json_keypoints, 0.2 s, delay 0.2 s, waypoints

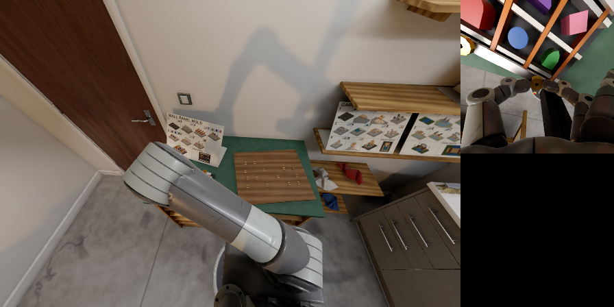R 351 405 920, 2 -5 -100, 35 -93 6, 21, tips 0 -24 156, 30 127 155, 0 20 160, -30 126 155. Base. Camera 15 165 1790, 60 6 -79, 9 -100 0
{"arm": {"points": [348.7, 411.0, 1040.3, 343.9, 423.8, 919.3, 358.4, 385.2, 921.7], "thumb": [0.0, -24.1, 156.3], "index": [30.3, 126.6, 155.2], "middle": [0.0, 20.4, 160.5], "ring": [-30.3, 126.5, 155.0]}, "base": [0.0, 0.0, 0.000]}

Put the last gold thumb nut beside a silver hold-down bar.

{"arm": {"points": [343.6, 408.1, 1043.3, 328.5, 413.3, 922.1, 372.0, 397.8, 924.9], "thumb": [0.0, -27.2, 155.8], "index": [30.3, 127.6, 155.2], "middle": [0.0, 23.1, 159.5], "ring": [-30.3, 127.1, 155.5]}}
